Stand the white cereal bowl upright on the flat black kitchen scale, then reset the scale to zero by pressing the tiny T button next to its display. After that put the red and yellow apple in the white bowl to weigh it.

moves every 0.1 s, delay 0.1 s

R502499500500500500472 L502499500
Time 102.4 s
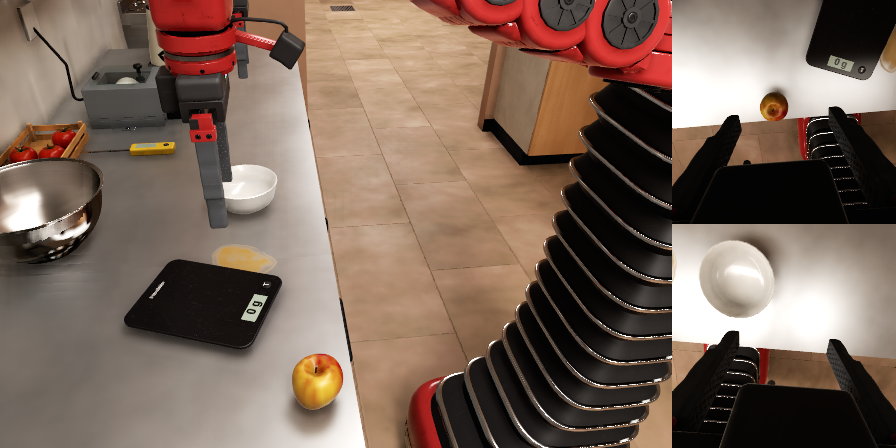C536 R454583504500600500488500599080e502515514 L470572363500600500488500599080e519510363

R498503497500499502500
R493508492501498504500e498515493 Le499499501
R484518483502496509500e500523486 Le498499501
R476528473502495514500 L501499500
R474529468502493516500e505542473 Le498499501
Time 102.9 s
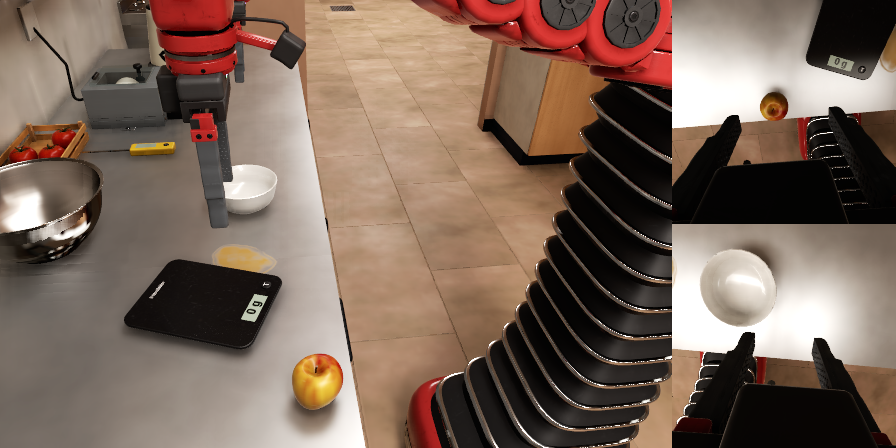C536 R451587501495600501486498599052e502519513 L470572363500600500488500599080e519510363

R481523473502494513500e506552469
R489513481501496510500e506556466
R495510488500499508500e507550463
R500512492500500506500e507543462
R500513492501499505500e506535463
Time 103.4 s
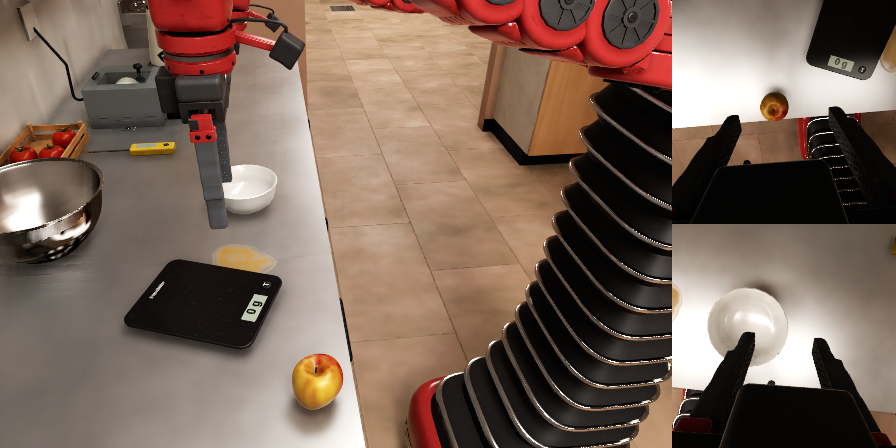C536 R444595491479598502479494598052e505537501 L470572362500600500488500599080e519510363

R501514492501499504500e506528468
R500512491502498505500e506522471
R500512490501498505500e507520474
R501513485502497508500e512525461
R505520477502496510500e521533446
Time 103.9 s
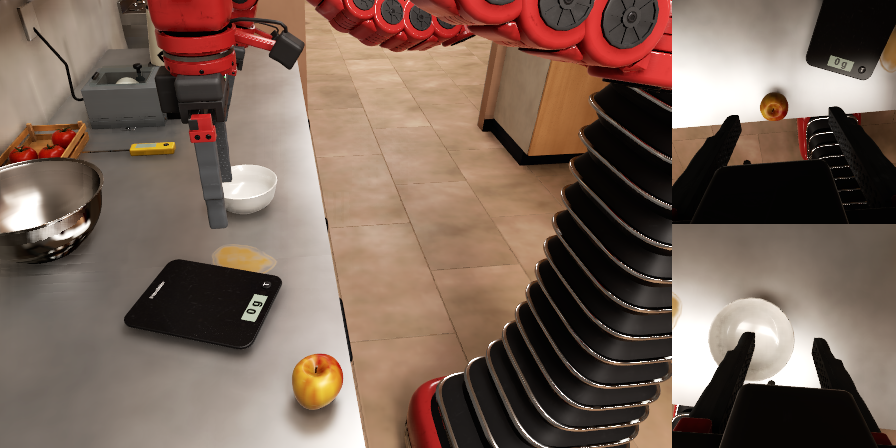C536 R443600487472596502478492597052e509548488 L470572363500600500488500599080e519510363

R509526471503495513500e531539434
R517531468503495514500e541544430
R526534468504495515500e550547433 Le498498500
R534535468504494516500e559552440 Le497498501
R541535470505494517500e567555451
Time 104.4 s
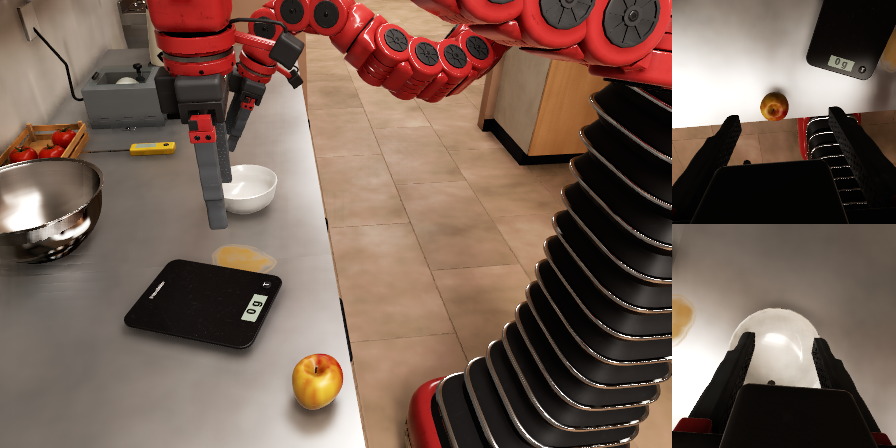C536 R446609476457590500473487595052e522563464 L470572362500600500488500599080e519510363

R541530473505494516500e571552464
R535523479504496513500e560543478
R525515485503497510500
R513508491
hold
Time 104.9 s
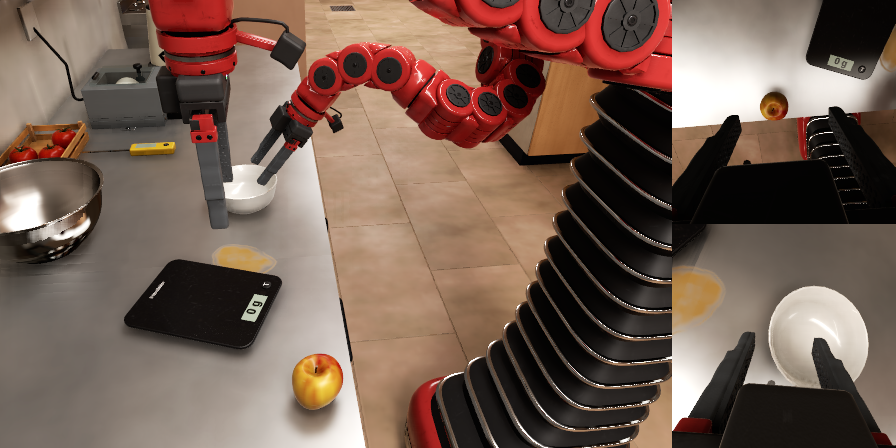C536 R462622465439579499469477592052e547581450 L470572362500600500488500599080e519510363

R502500500
hold
hold
hold
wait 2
R501498502
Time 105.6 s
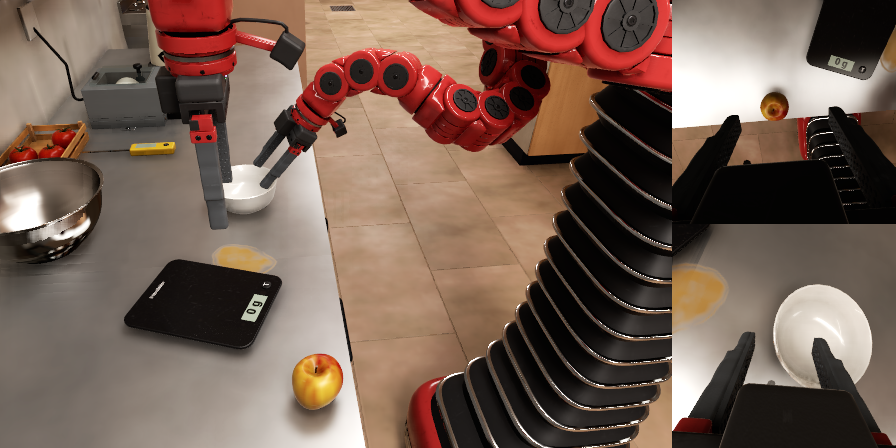C536 R463623465438579500470476592052e551583449 L470572362500600500488500599080e519510363

hold
hold
R502498501
hold
hold
R497506500
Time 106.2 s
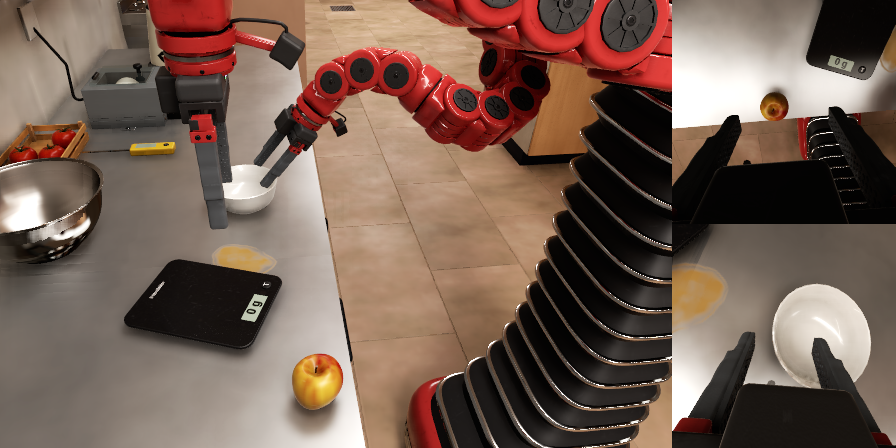C536 R463622465438579500470476592052e551583449 L470572362500600500488500599080e519510363

R493514500
R488524500
R486528501
R485529501
R487527501
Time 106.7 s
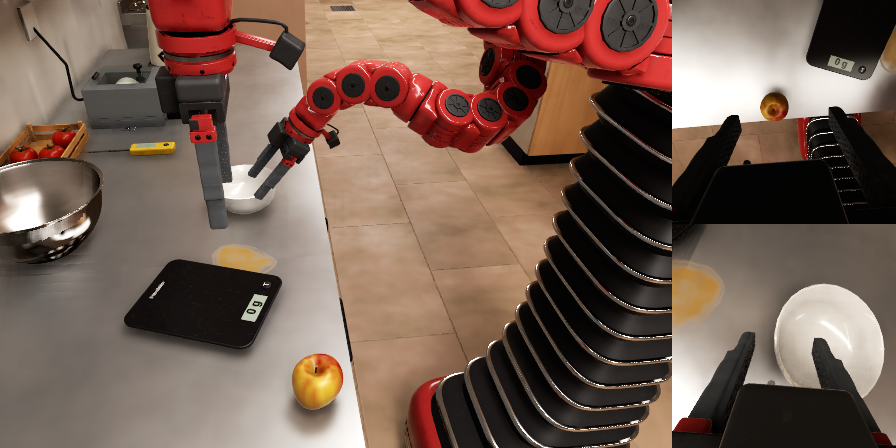C536 R459630465438579500470476592052e549586451 L470572362500600500488500599080e519510363

R489524501
R491520501
R495514501
hold
hold
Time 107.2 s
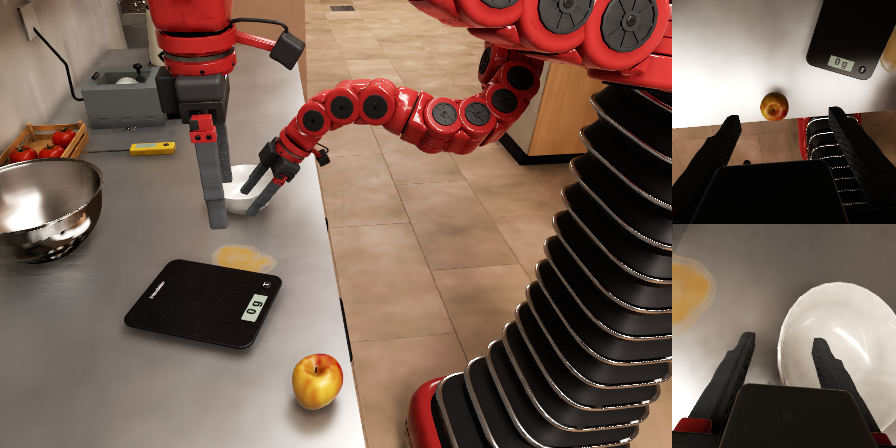C536 R455639465439579500469476592052e546591455 L470572362500600500488500599080e519510363

R501499501500500501460
R501498501500500501460
R501499501500500500460
R501499501500500500460
R501499501500500500465
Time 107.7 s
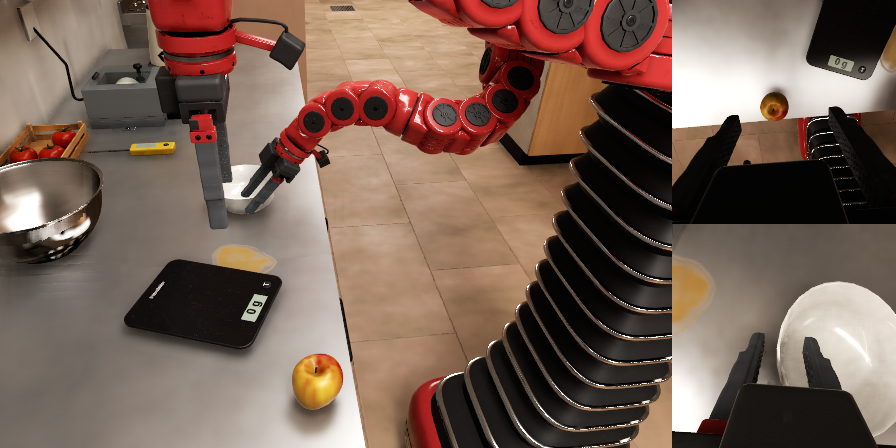C536 R455639465438578500470476592035e546591455 L470572362500600500488500599080e519510363

hold
hold
hold
hold
hold
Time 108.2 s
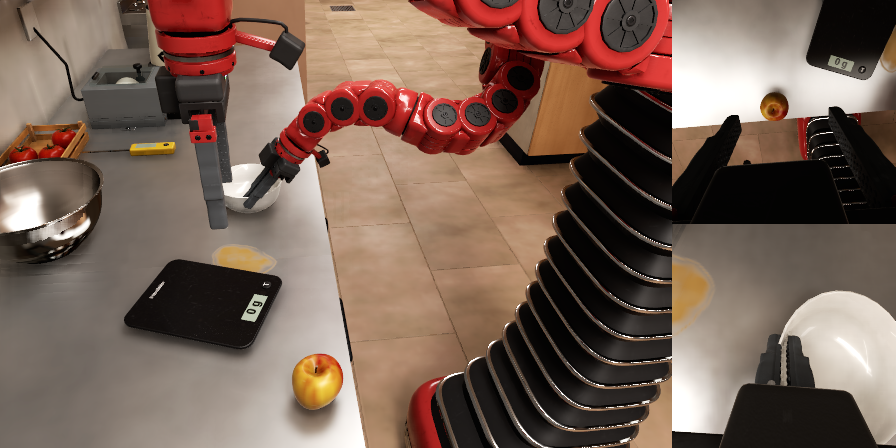C536 R455639465438578500470476592005e546591455 L470572362500600500488500599080e519510363

hold
hold
R501490501
R501480499
R500465493500499500500
R500457483501497500500
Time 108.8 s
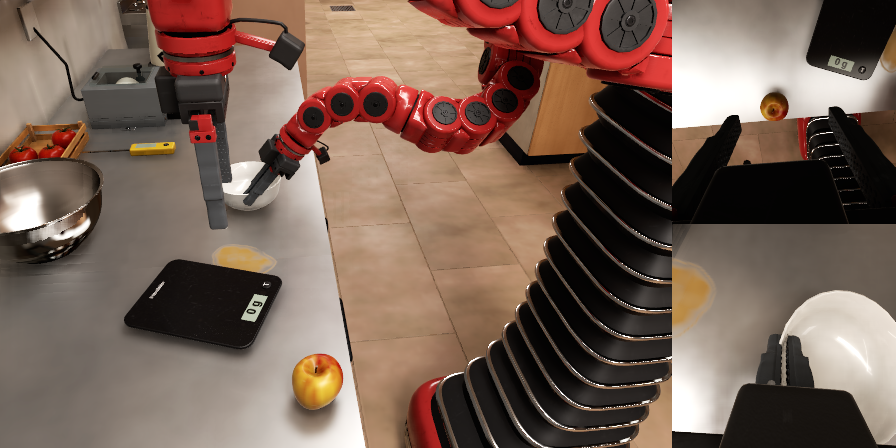C536 R455636465438579500470476592004e546590455 L470572362500600500488500599080e519510363

R499463464501493500500
R497474448501490501500e499482479
R497489436500488501500e500489480
R497495432500487501500e499491481
R497498431500487501500e496493484
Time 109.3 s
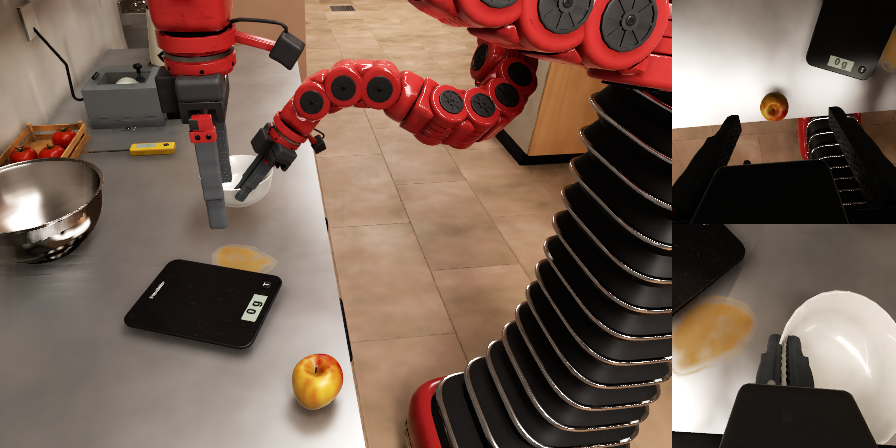C536 R454626448439579494460476589004e545583448 L470572362500600500488500599080e519510363

R497497431500487501500
R497498429499487501500
R498498430499487500500
R498499430499487500500
R498497431500487501500
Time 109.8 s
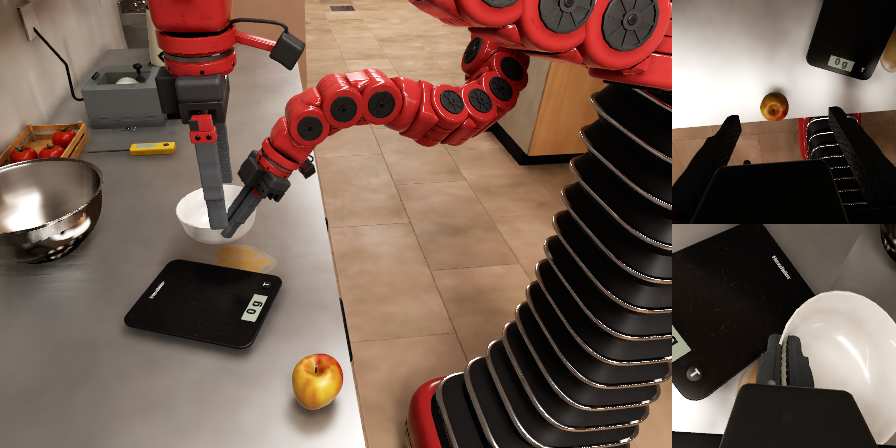C536 R453626419441579483445476580004e543581442 L470572362500600500488500599080e519510363

R498498434500488501500
R498496438499489501500
R500498451499491500500
R500497466499493500500
R501499482
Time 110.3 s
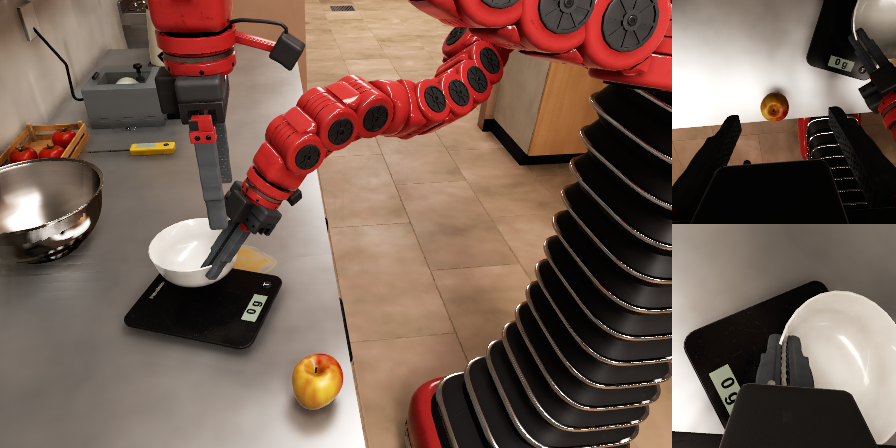C536 R452626395443578475434476572004e534576438 L470572362500600500488500599080e519510363

hold
hold
hold
R499503498501499501500
R497510496
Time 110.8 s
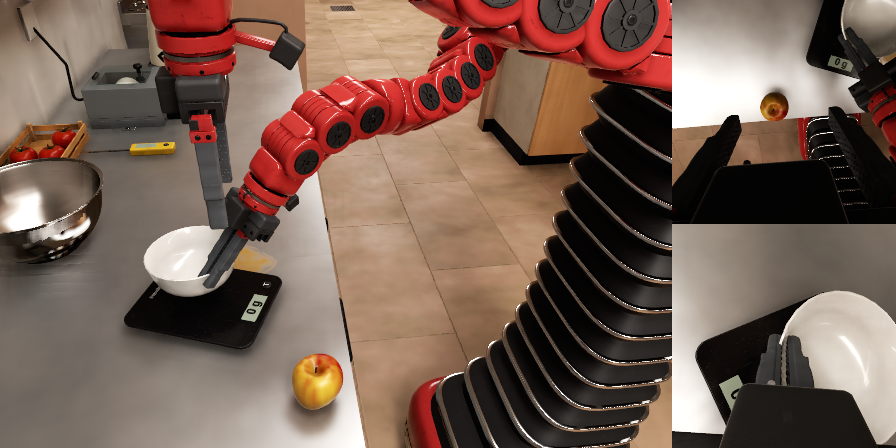C536 R452627390445578472432477569004e531575438 L470572362500600500488500599080e519510363

R497516496
R498518499
R500515501
R500511502
hold
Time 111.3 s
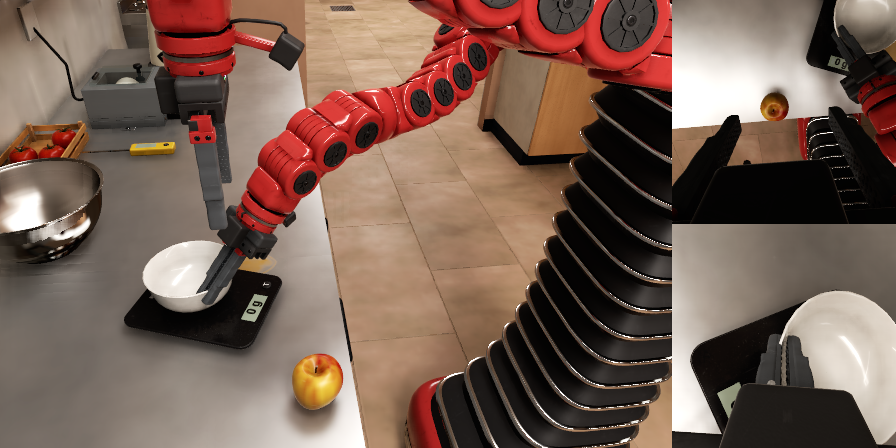C536 R450633388445579472431476569004e528577439 L470572362500600500488500599080e519510363

R501500502
hold
hold
R501499501500501500536
hold
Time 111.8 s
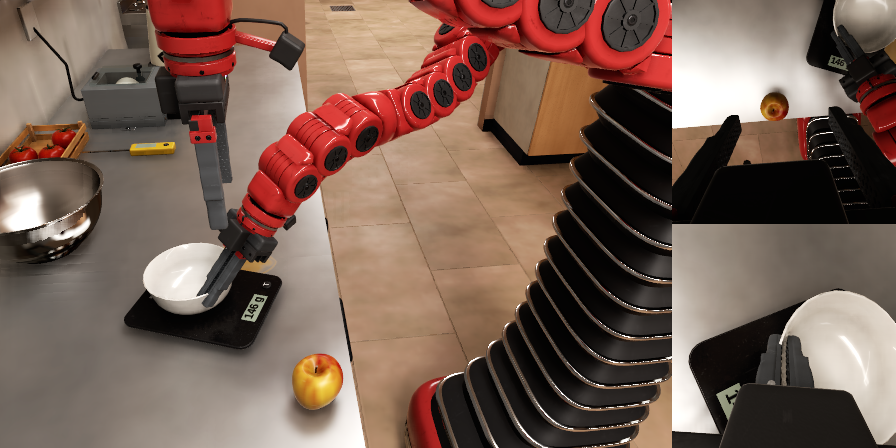C536 R450635388444578472431476569004e528578439 L470572362500600500488500599080e519510363

hold
hold
hold
hold
R503495502
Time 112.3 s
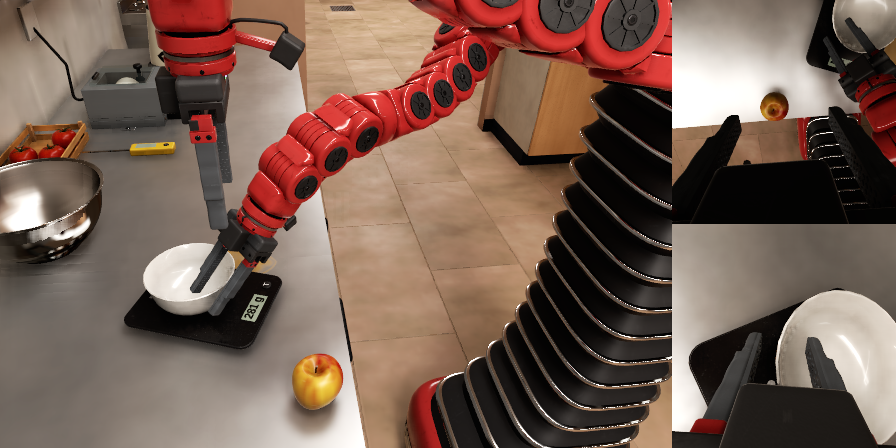C536 R450635388444578473432476569040e528578439 L470572362500600500488500599080e519510363

R506488503
R511476506
R516463508
R523464515499502496500
R529479525499505491500
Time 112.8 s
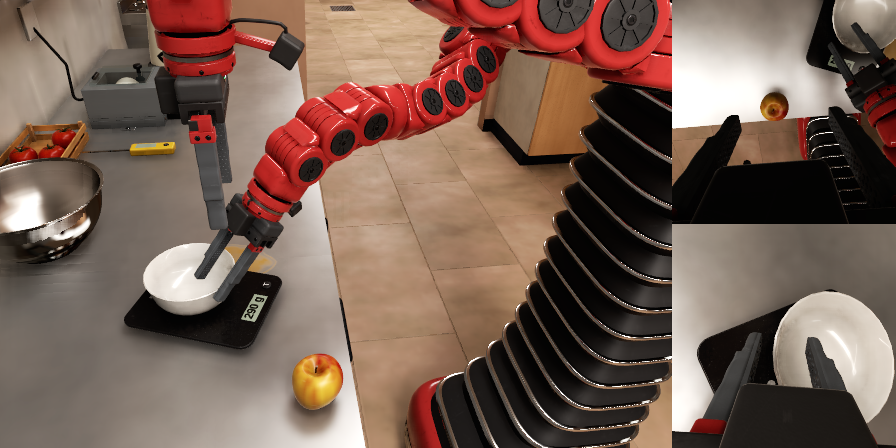C536 R453629390444578472432476569040e532577438 L470572362500600500488500599080e519510363

R531497533499509486460
R531512535499511483500
R529520534499511482500
R527525531499511481500
R523525525499510483500
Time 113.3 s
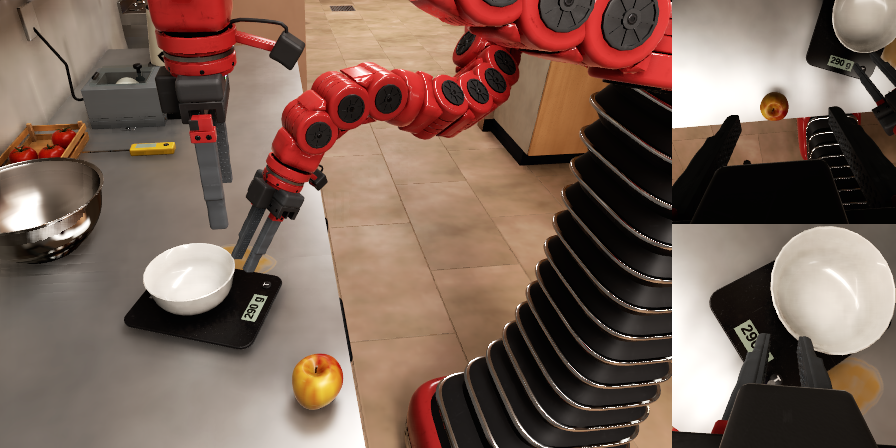C536 R465628403457587476437490577017e540575437 L470572362500600500488500599080e519510363

R516522518499508487500
R509515510500505491500
R505508505
hold
hold
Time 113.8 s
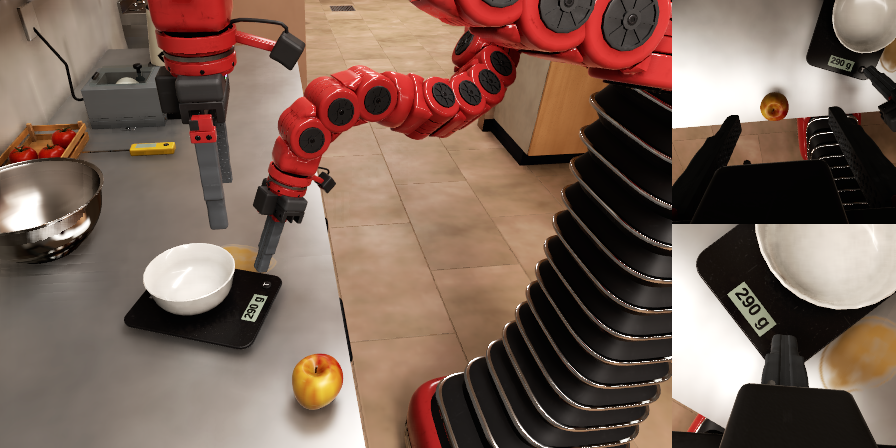C536 R469635408468593479444499583000e538577440 L470572362500600500488500599080e519510363

hold
hold
R501507501
R501515501
R501520501
R501520501
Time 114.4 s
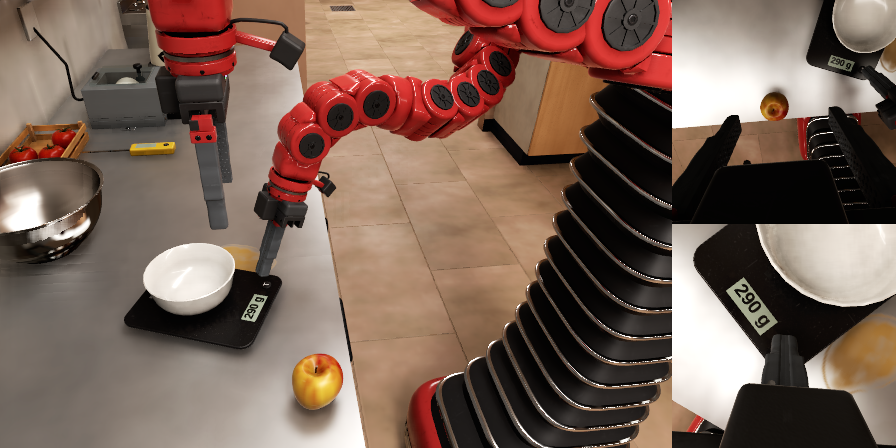C536 R470637408469593480444500583000e537578441 L470572362500600500488500599080e519510363

R500515501499501501500
R501511501
R501506501
hold
hold
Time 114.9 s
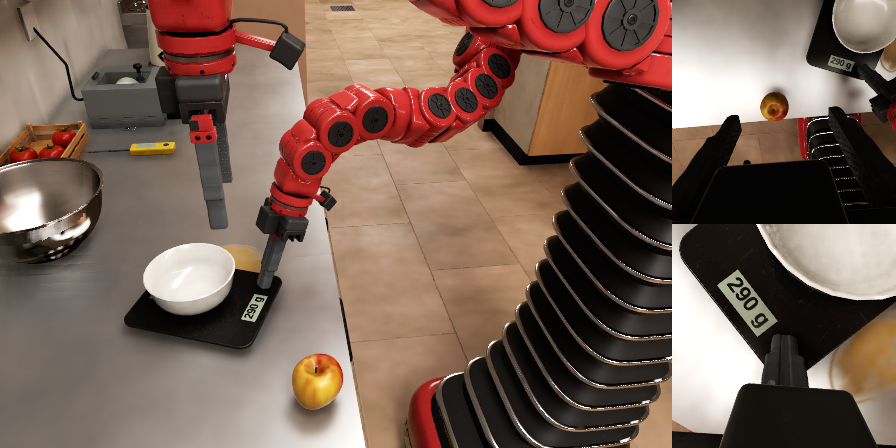C536 R470644408469593479444500583000e538582442 L470572362500600500488500599080e519510363

hold
R501491501
R502482499500499500500
R508471490499497501500
R515465479497495503540
R525469464496492505540
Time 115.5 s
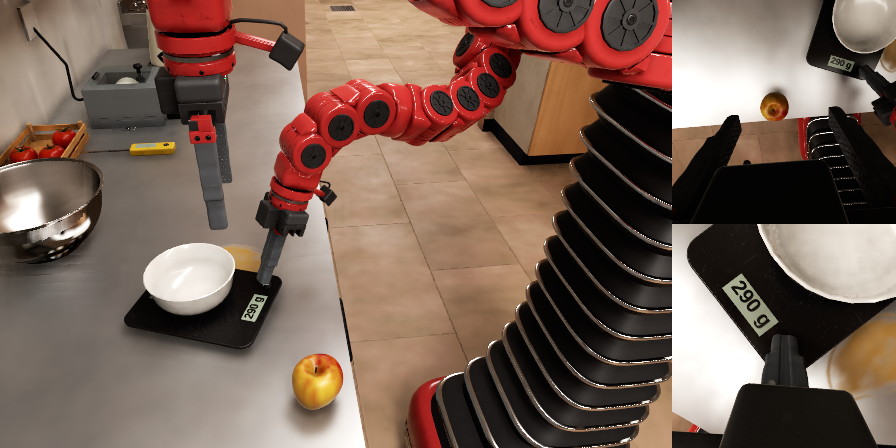C536 R470642408469593479444500583000e538580441 L470572362500600500488500599080e519510363

R532477453494490507540
R537483445494488508540
R539487443493487508540
R540488443493487507533
R538487444493487508500
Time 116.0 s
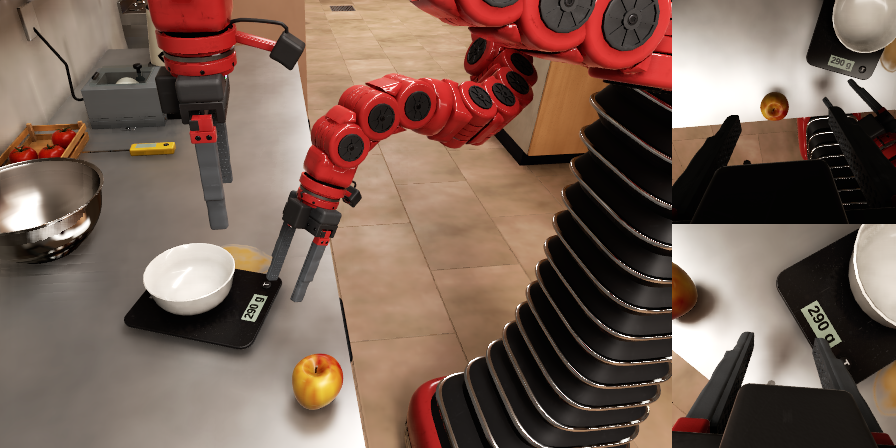C536 R482631390465588467433501574061e552576433 L470572362500600500488500599080e519510363

R537487446493488507500
R535488450493488507500
R528490460494490506500
R521493471496493504500
R513496484
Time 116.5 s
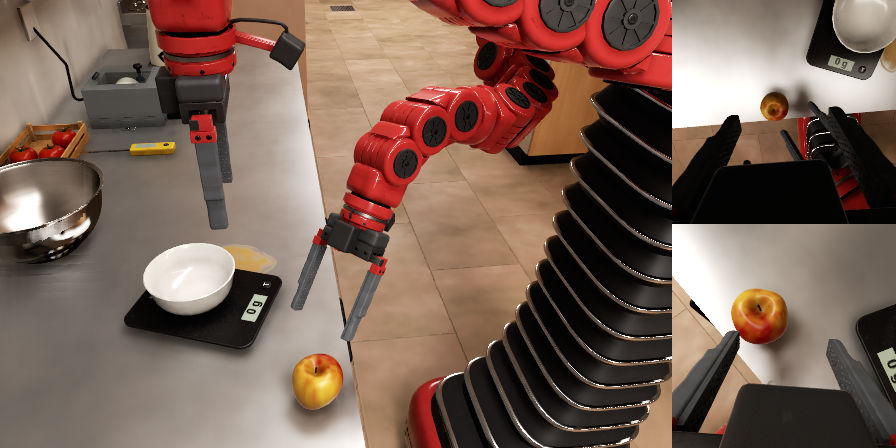C536 R497626368464580453421500561080e564576427 L470572362500600500488500599080e519510363

Re499518497
hold
hold
R499494500499500501500
hold
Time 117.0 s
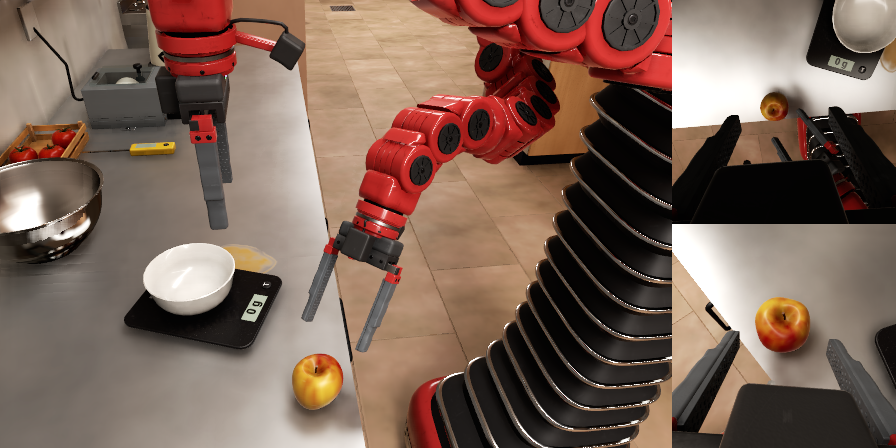C536 R500626364464579450419500559080e565580426 L470572362500600500488500599080e519510363

hold
hold
hold
R499506497
R496513493
R493522488
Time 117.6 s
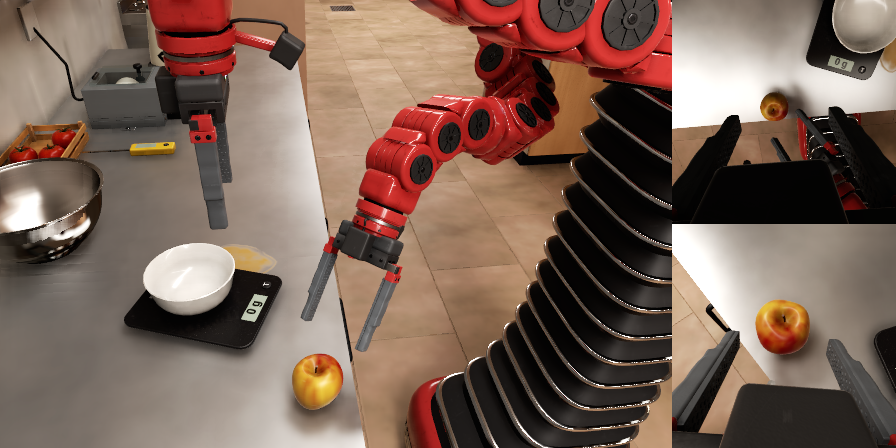C536 R500626364464579450419500559080e565580426 L470572362500600500488500599080e519510364

R491525486
R490528486
R489527487
R491524489
R492519491
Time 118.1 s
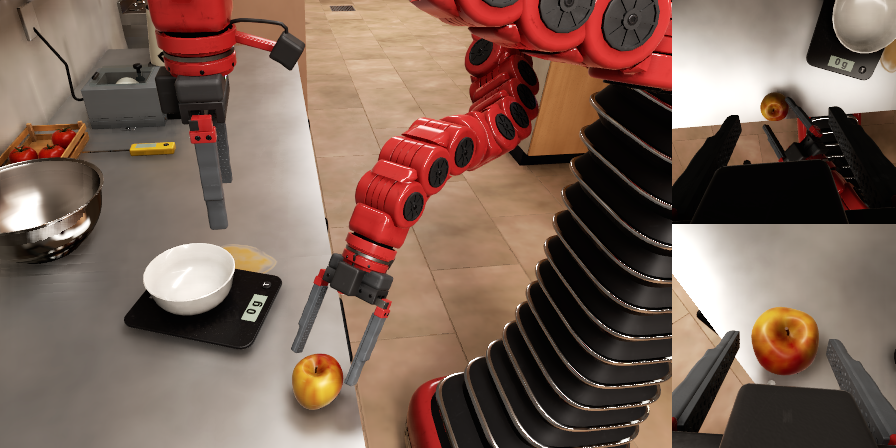C536 R496636357464579451419500559080e557584427 L470572362500600500488500599080e519510363

R495513496
hold
hold
R501499501500499500460
R501498501500499500460
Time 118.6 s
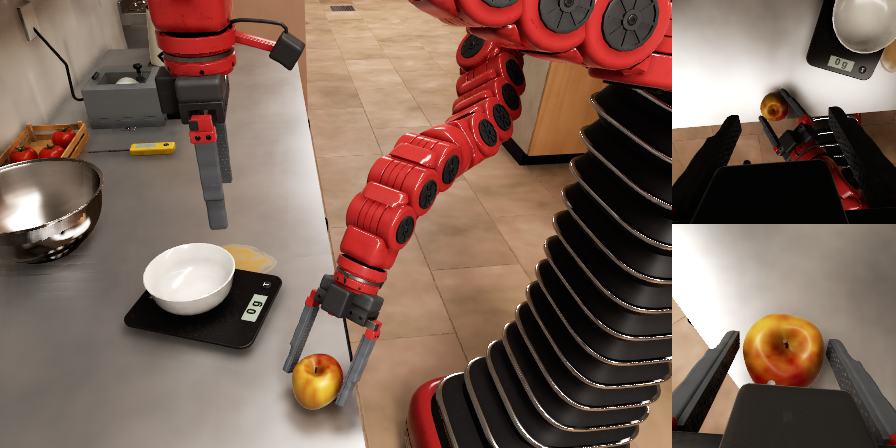C536 R494642355464579450419500559080e552585427 L470572362500600500488500599080e519510363

R501498501500500500460
R501498501500500500490
R501498501500500500490
R501498501500500501490
R501498501499500501490
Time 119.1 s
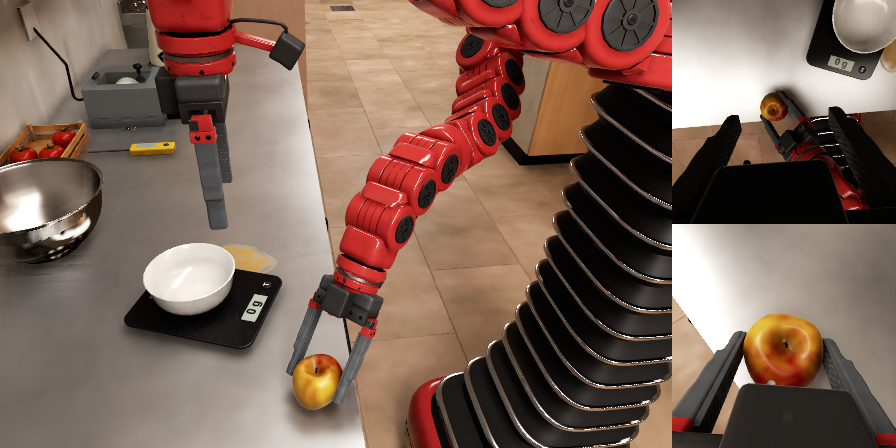C536 R494642355464579450419500558067e551585427 L470572362500600500488500599080e519510363

hold
hold
R501498501500500500500
hold
hold
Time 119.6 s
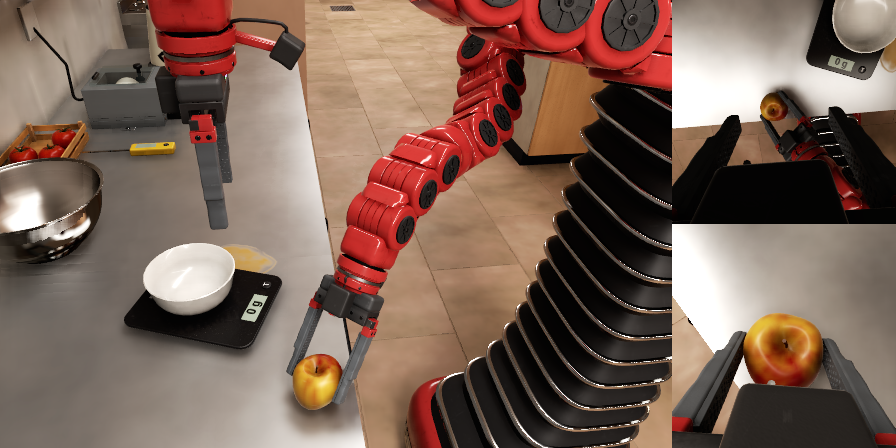C536 R494642355464579450419500559067e552586427 L470572362500600500488500599080e519510363

hold
R501489501
R501479501
R500461502
R498448503500501500500
R488444512500503500500
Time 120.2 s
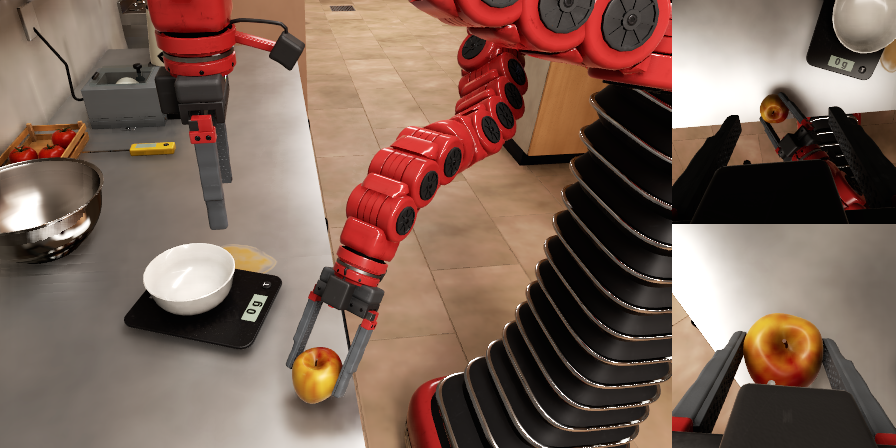C536 R494639355464579450419500558067e553583427 L470572362500600500488500599080e519510363

R475449523500506500500
R463466535500508500500
R453480543500511500500
R449493547501512500500
R447496549500513500500
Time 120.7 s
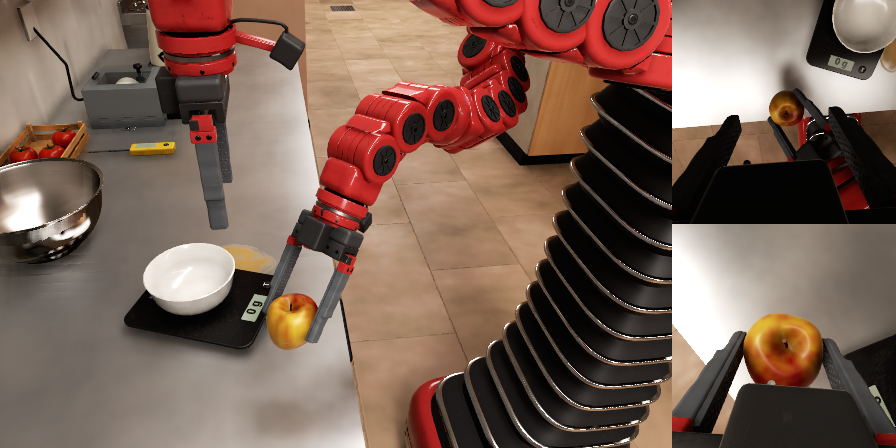C536 R486620362461579452423500563067e550576427 L470572362500600500488500599080e519510363

R447498550500513501500
R447498550500512500500
R447498550500512501500
R447498550500512500500
R450498548500512500500
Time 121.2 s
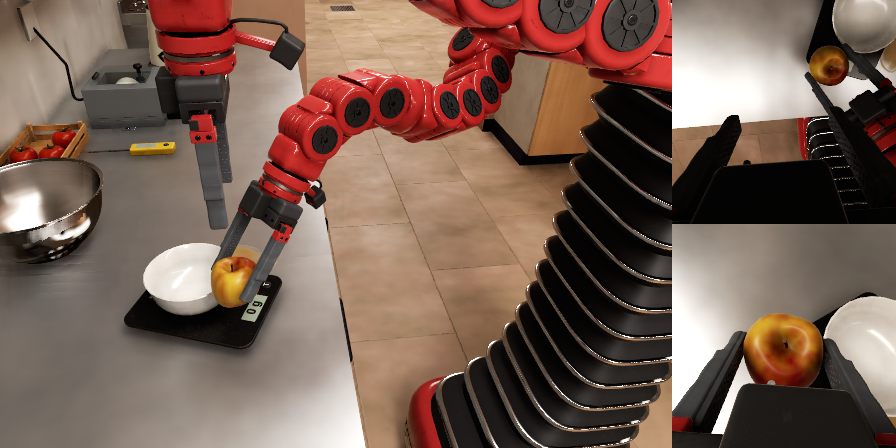C536 R463619381453579460435500576067e536576435 L470572362500600500488500599080e519510363

R453497545500511500500
R463497537500509501500
R473497528499507501500
R486498517
R494498508
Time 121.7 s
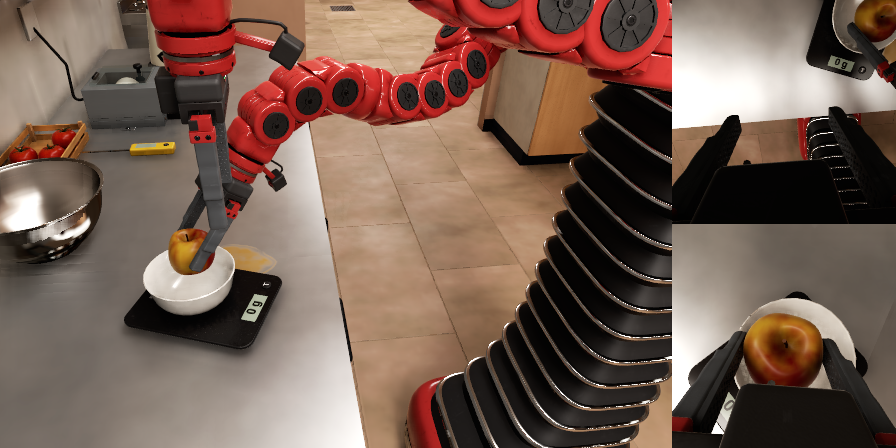C536 R443619399447579468448500585067e523574444 L470572362500600500488500599080e519510363

hold
R501498501
hold
hold
R501506501
R501515501
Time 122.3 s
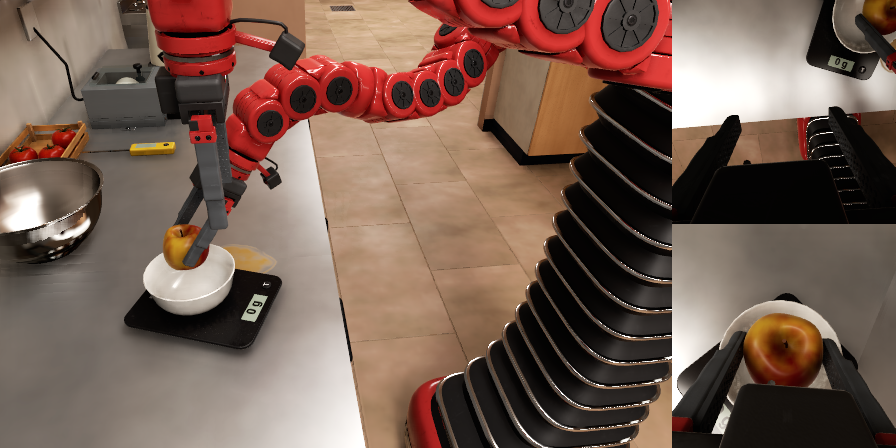C536 R441619401447579469449500586067e522574445 L470572362500600500488500599080e519510363

R502526501
R501531502500500500500
R501531502
R502528502
R502520502
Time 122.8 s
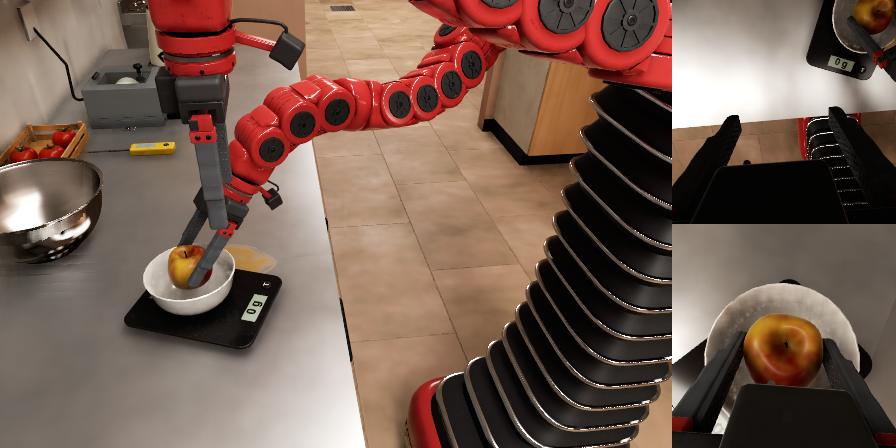C536 R441629401447579469449500586067e521578446 L470572362500600500488500599080e519510363

R501512501
R501507501
R501502501
hold
hold
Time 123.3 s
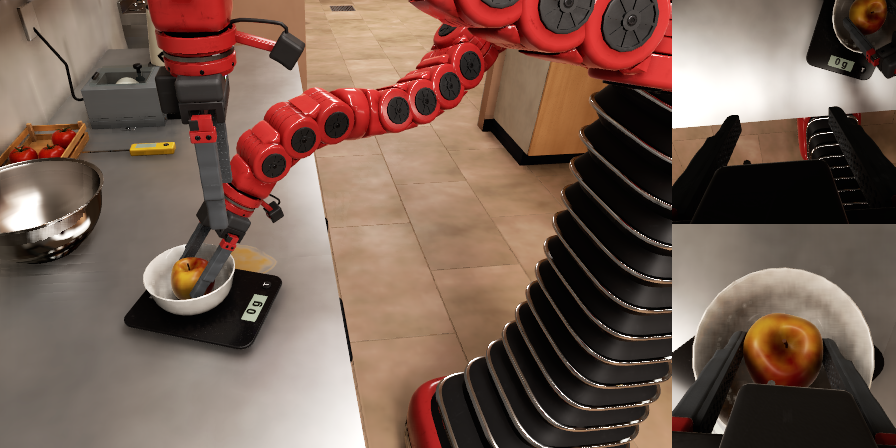C536 R441636401447579469449500586067e521581447 L470572362500600500488500599080e519510363

R501498501500500500513
hold
hold
hold
hold
hold
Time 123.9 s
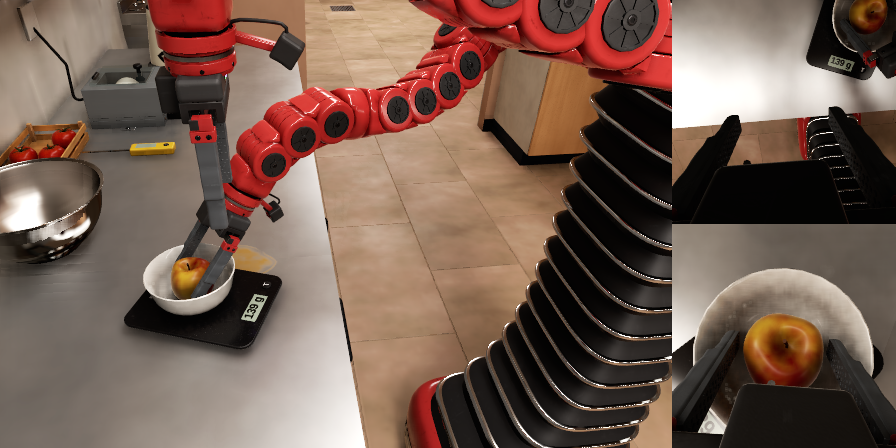C536 R441636401447579469449500586080e521581447 L470572362500600500488500599080e519510363

R502498502
R504492503
R506484504
R510475505
R512467507
